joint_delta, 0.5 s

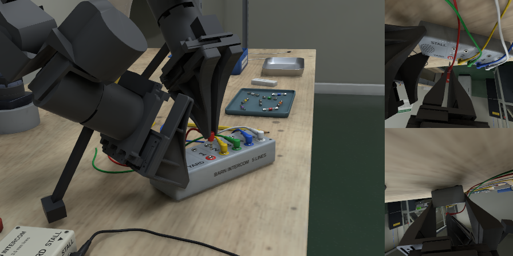R joints 6 2 139 -2 50 -35, 398 -173 29, 43 70 -57, -84 54 2, 65. L joints 50 46 56 41 101 14, 442 -128 77, 52 -34 -79, 54 84 0, 8. Camera 608 -634 272, -33 88 -34, 94 33 -4

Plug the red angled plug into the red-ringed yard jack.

R500500500500500500490 L500510508491498500492
